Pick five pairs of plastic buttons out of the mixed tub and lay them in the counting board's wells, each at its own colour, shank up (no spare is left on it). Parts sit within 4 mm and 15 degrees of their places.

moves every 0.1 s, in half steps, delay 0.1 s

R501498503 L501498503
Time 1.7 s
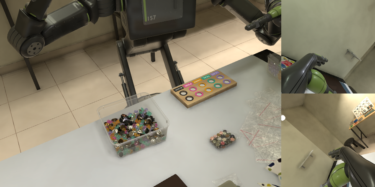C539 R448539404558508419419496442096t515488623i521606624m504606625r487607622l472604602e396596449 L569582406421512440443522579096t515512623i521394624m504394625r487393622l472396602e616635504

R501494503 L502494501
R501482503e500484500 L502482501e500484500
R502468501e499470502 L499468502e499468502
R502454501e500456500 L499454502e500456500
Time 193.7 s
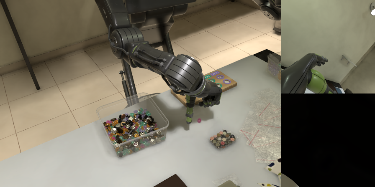C539 R527640398500600500567500575057t515498626i520598627m506543589r490540566l479539559e477601440 L570555406421512440443522579096t515512623i521394624m504394625r487393622l472396602e616608504

Ri497504498m500500495
Ri499503499m500500495
hold
hold
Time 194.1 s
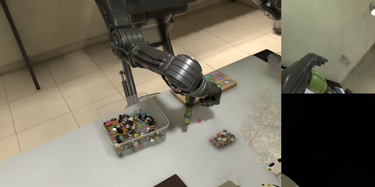C539 R527640398500600500567500575070t515488623i515603625m506543576r490540566l479539559e477601440 L570555406421512440443522579096t515512623i521394624m504394625r487393622l472396602e616608504

R499498502497506501500t501504501i500498501
R499498502493514500500t501516501i500489502e485518505
R498498503488524500500t500517498i500489502e469532510
R498498503484530500500t500513494i500487497e456538511
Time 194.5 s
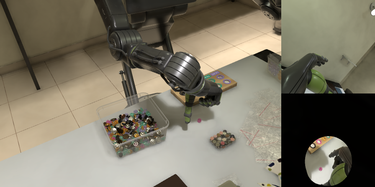C539 R527640398499600496572503570056t516499624i515597626m506543574r490540566l479539559e476603440 L570555406421512440443522579096t515512623i521394624m504394625r487393622l472396602e616608504

R500500504482536499500t500511486i500490492e451538513
R501500505481540500500t501510485i500488484e449532512
R501500505481540500500t501512489i501490485e448524509
R500500504481540500500t501512495i501490491e449518507
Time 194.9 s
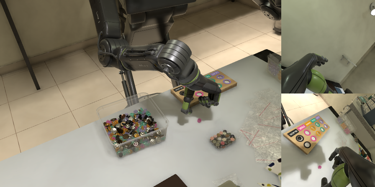C539 R527640397496599484586511549035t516513611i515583617m506543574r490540566l479539559e466611443 L570555406421512440443522579096t515512623i521394624m504394625r487393622l472396602e616608504

R499498502479540499500t500507498i501490497e451510504
R500500504479540499500t500503500i500495500e455504501
R500500504481540500500i501495500e465502500
R501500503481540500500i500496500
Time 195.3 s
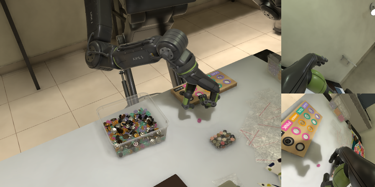C539 R527639397487595470597518515018t517524606i517570608m506543574r490540566l479539559e455614444 L570555406421512440443522579096t515512623i521394624m504394625r487393622l472396602e616608504

R501502503479540499500t500502500
R501504503478540501500t500503500i500498500
R501508503478540501500t500501499i500498499
R501510503478540501500t501504498i501494498m500500498r500500498l500501499
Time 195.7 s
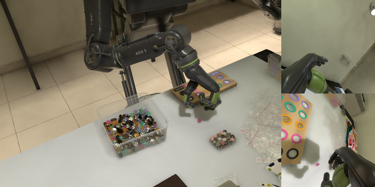C539 R527640397475589462597519482014t517526607i517567608m506543574r490540566l479539559e453617447 L570555406421512440443522579096t515512623i521394624m504394625r487393622l472396602e616608504

R501512503481540500500t500500499i500498499m500501500r500500501l501500500
R501512503479540499500t501504499i501497499m500500499r500500499l500500499
R501512503478540501500t500500501i499503501m500500501r500500501l500500501
R500512500478540501500m500500501
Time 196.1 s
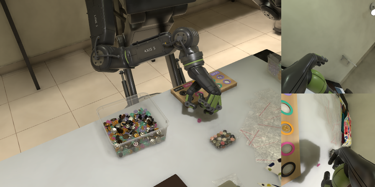C539 R527643397463583459586515452009t517529605i518563607m506543573r490540565l479539559e457621452 L570555406421512440443522579096t515512623i521394624m504394625r487393622l472396602e616608504

R502512501480540502500
R501512503480540502500
R499510502478538501500
R499512502480534502500
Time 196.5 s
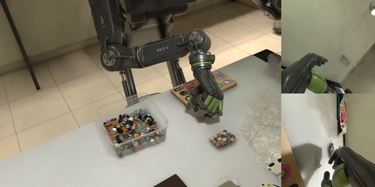C539 R527646398449576460567507426012t517528606i517566608m506543574r490540566l478539560e465624456 L570555406421512440443522579096t515512623i521394624m504394625r487393622l472396602e616608504

R499508502486526501500
R499502502490516501500
R499500502496508500500
hold
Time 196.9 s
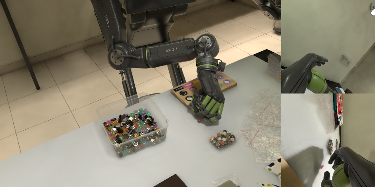C539 R527648398441572463554500416012t517528606i517566608m506543574r490540566l478539560e470625459 L570555406421512440443522579096t515512623i521394624m504394625r487393622l472396602e616608504

hold
R497506501500504500500e501496494
R496514500500508500500e503492490
R496516500500508500500e502492492
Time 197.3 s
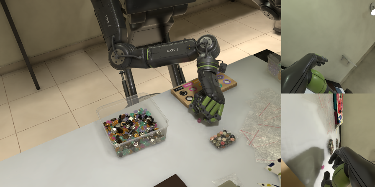C539 R527648398441572463552500415012t517528606i517566608m506543574r490540566l478539560e471624459 L570555406421512440443522579096t515512623i521394624m504394625r487393622l472396602e616608504

R496516500500506500500e503494495
R497512501e502498497
R497508501
hold
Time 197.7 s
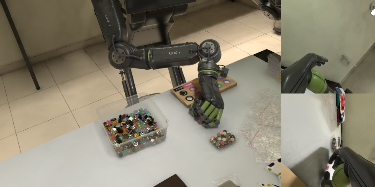C539 R526652398439572466549500413012t517528606i517566608m506543574r490540566l478539560e471623457 L570555406421512440443522579096t515512623i521394624m504394625r487393622l472396602e616608504

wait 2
Rt501505500i501495500
hold
Ri500495500
Ri500495500
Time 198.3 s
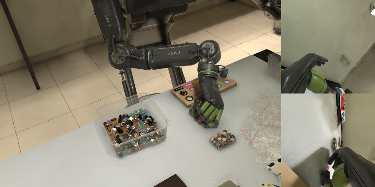C539 R526653398439572466549500413008t517530606i518564608m506543574r490540566l478539560e471623457 L570555406421512440443522579096t515512623i521394624m504394625r487393622l472396602e616608504

Ri501495500
Rt500502500i501495500
Rt500503500i501495500
R499500502t500499500i500499500
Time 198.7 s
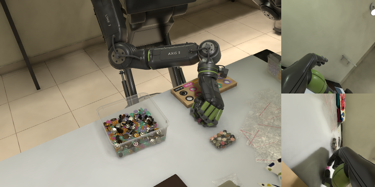C539 R526652398439572466549500413002t518533606i519558608m506543574r490540566l478539560e471623457 L570555406421512440443522579096t515512623i521394624m504394625r487393622l472396602e616608504

Rt500501499i500498498m500500499r500500499l501500499
Rt500503498i500497497m500500497r500500497l501500497
Rt500504498i500496498
Ri501497499m500500497r500500497l500500497
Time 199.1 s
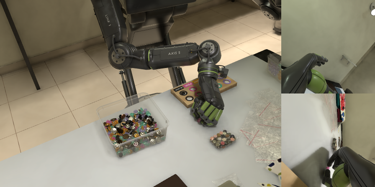C539 R526653398439572466549500413001t518533606i519557607m506543573r490540565l479539559e471623457 L570555406421512440443522579096t515512623i521394624m504394625r487393622l472396602e616608504

Ri501496499m500500497r500500497
Rm500500497r500500497l500500498
Rm500500497r500500497l501501498
Rm500500497r500501498l501501498
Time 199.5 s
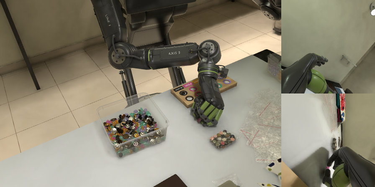C539 R526652398439572466549500413001t517534606i519557608m506544568r490540560l479539555e471623457 L570555406421512440443522579096t515512623i521394624m504394625r487393622l472396602e616608504

hold
R497502501m500501498r500501498l500501498
R497500501
R497496501
R497490501r499501499
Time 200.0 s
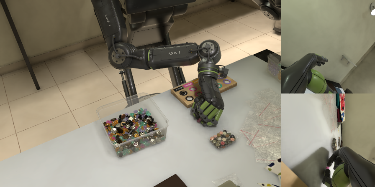C539 R526652398440572466549500413001t518534606i519557608m506544565r490541558l479541552e471623457 L570555406421512440443522579096t515512623i521394624m504394625r487393622l472396602e616608504

R497484501501502498500t501502499i500497498r499501500
R497482501504508486500i500498499m500500501r500501501l500500501
R497482501509518468500m500499502r500500502l500499502
R497484501513526454500t500501499
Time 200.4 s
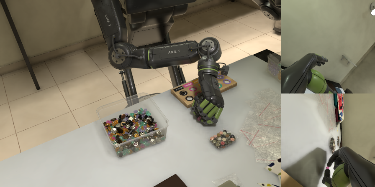C539 R526650398442575469546499411001t518534606i519557608m506545565r490542558l479541552e471623457 L570555406421512440443522579096t515512623i521394624m504394625r487393622l472396602e616608504

R497484501514530448500m500500502r500500502
R496488502515530446500e492512514
R496488502515530446500e481506500
R495488501515528451500e482506503
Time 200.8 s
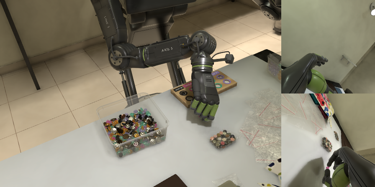C539 R527648399469594487525495403001t518534606i519557608m506544567r490542560l478540554e470626460 L570555406421512440443522579096t515512623i521394624m504394625r487393622l472396602e616608504

R496488500514524457500e488508509
R497492501508518470500e490506506
R497496501504508486500e493502500
hold
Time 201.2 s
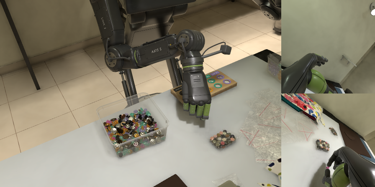C539 R527647399498600499506500400001t518534606i519557608m506544568r490542560l478540554e467627461 L570555406421512440443522579096t515512623i521394624m504394625r487393622l472396602e616608504

hold
hold
R500496512504490498500e483498490
R503496523506478494500e462494482
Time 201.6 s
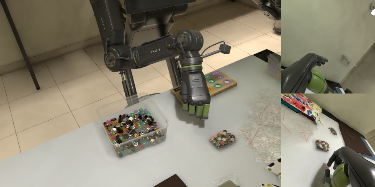C539 R528647399500600500505500400001t518534606i519557608m506544568r490542560l478540554e466627461 L570555406421512440443522579096t515512623i521394624m504394625r487393622l472396602e616608504

R505496538511460490500e439488473
R509496552515446486500e426482468
R510494557517440482500e436486479
R512492558518438481500e454494491
